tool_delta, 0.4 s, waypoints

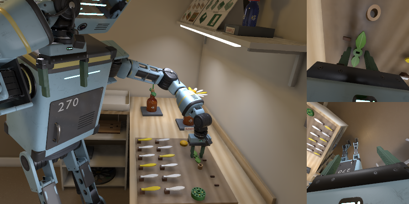R -221 213 613, 0 100 0, -56 0 -83, 110. L 285 712 1080, -1 100 1, -99 -1 -11, 40. Base. Camera 733, 3 36 93, 100 -7 0

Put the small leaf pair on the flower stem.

R500501499500500500500 L500500500500500499475 B500500500
